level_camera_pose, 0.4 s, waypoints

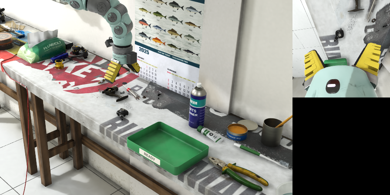R -73 646 1399, 0 100 1, 69 -1 73, 87. Camera 1512, 1 46 89, 100 -2 0
R482661600500600501569499573087

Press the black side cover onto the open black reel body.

R482682600500600501569499572087
